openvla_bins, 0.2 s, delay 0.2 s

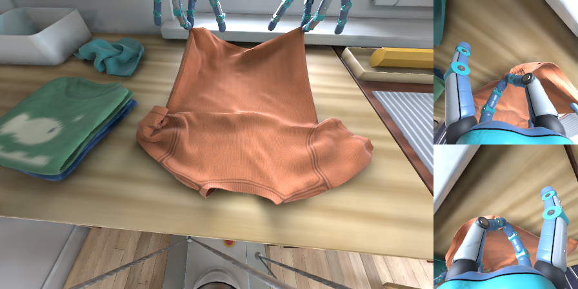R 199 -262 347, -3 52 86, -3 86 -52, 0, tips 0 -9 122, 75 0 122, 0 2 118, -75 0 122. L -61 -265 339, 3 52 85, 28 -82 49, 0, tips 0 7 121, 75 0 122, 0 -6 120, -75 0 122. Base. Head 0 56. Camera 239, 0 -56 -83

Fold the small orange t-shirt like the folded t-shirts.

129 126 126 130 129 130 0 128 128 128 128 128 128 128 128 128 128 128 128 120 124 129 128 122 119 0 128 128 128 128 128 128 128 128 128 128 128 128 128 128 128 128 128
